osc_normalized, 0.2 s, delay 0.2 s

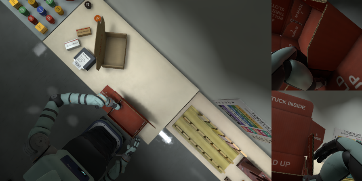R 407 -140 871, 69 46 -56, 72 -33 62, 37, tips 12 14 104, 17 62 105, 3 65 105. L 494 104 795, 30 6 -95, -11 99 2, 0, tips 12 -28 104, 16 -38 104, 4 -40 104. Base. Camera 589 11 2084, 5 6 -100, 70 -71 0

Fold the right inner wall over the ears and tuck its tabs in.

[0.005, 0.001, 0.000, 0.005, -0.025, -0.017, 0.10, -0.002, -0.005, 0.007, 0.000, 0.000, 0.000, 0.000, 0.001, 0.007, 0.000, 0.000, 0.000, 0.000, 0.000, 0.000, 0.99, 0.000, 0.000, 0.000, 0.000, 0.000, 0.000, 0.000, 0.000, 0.000, 0.000, 0.000, 0.000]
